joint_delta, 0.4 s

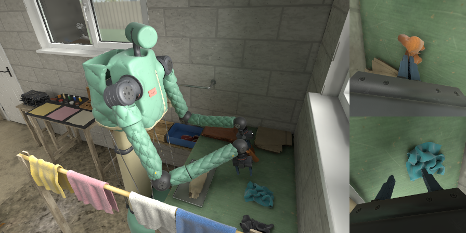R joints 21 8 -36 98 10 -99 -53, 734 -2 933, 24 0 -97, 97 0 24, 66. L joints 7 19 -12 107 14 -86 -73, 726 283 923, 41 0 -91, -91 0 -41, 3. Torso joints 944. Base. Camera 765 -1029 1974, -37 77 -53, 92 40 -6

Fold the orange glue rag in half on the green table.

R500501500501500500500500 L501499499500499499500501 B500500500
